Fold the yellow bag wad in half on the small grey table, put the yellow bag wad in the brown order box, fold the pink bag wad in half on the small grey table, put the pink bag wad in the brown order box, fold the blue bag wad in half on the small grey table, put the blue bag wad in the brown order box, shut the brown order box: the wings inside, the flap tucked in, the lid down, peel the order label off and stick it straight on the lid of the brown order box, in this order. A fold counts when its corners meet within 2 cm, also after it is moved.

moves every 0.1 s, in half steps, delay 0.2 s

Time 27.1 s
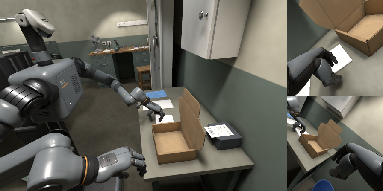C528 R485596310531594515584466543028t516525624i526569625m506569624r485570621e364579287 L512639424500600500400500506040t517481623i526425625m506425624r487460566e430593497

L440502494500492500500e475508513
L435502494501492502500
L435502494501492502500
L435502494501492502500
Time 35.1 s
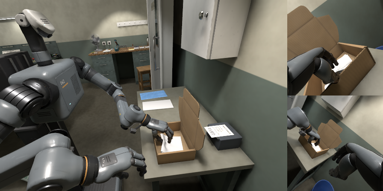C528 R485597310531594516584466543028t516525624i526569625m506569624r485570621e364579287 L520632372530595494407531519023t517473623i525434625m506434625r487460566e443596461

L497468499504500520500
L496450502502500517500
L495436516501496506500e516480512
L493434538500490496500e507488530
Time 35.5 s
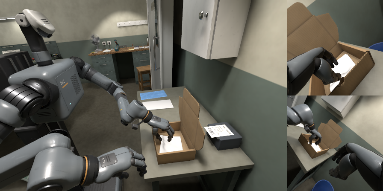C528 R485597310531594516584466543028t516525624i526569625m506569624r485570621e364579287 L520628372519598496404519519028t517475623i525431624m506431625r487460566e445593459

L495440562499486489500e498498547
L498452581499484489500t500502500i500497500m500498500
L506470592499486494500t500508500i501492500m500492500
L514488599500490500500t500513500i501487500m500487500
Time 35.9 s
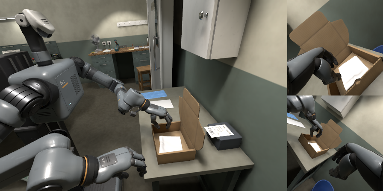C528 R485597310531594516584465543028t516525624i526569625m506569624r485570621e364579287 L519615379521598497403521513028t517476623i526431624m506431625r487460566e446591465

L518498602502492504500t500517500i502484500m500484500e479496566
L519502599501494506500t500517500i502483500m500484500e479492563
L521502598501494506500e477492560
L519502599500492504500m500494500e476492556
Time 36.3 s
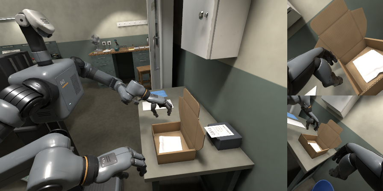C528 R485596310531594516584465543028t516525624i526569625m506569624r485570621e364578287 L522611403522597499403522504057t517490624i527416624m506416625r487460566e442592480

L520500601500492504500e475488554
L519502599501494506500e475488552
L514502599500494504500e472486549
L508504600500494504500
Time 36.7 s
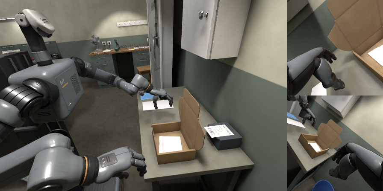C528 R485596310531594516584465543028t516525624i526569625m506569624r485570621e364578287 L526612425518598500402518499075t517499624i528407624m506408625r487460566e436590493

L496508598501494502500
L478516594500494500500
L458522586501496497500
L443526576501498493500e415494557
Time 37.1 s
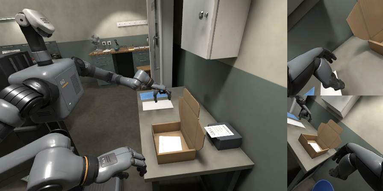C528 R485597310531594516584466543028t516525624i526569625m506569624r485570621e364578287 L526613447516599501401516495075t517499624i528407624m506408625r487460566e429587504

L428530561502498490500e404492554
L418532551502500490500
L413536542502500490500
L411536536502500487500
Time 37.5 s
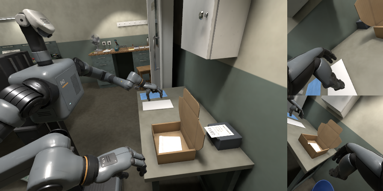C528 R485596310531594516584466543028t516525624i526569625m506569624r485570621e364578287 L512619463522598501403522494075t517499624i528407624m506408625r487460566e410586516

L411534534502502487500
L414534535502502490500
L431530528500500491500e414478505
L450522520501500493500e438484499
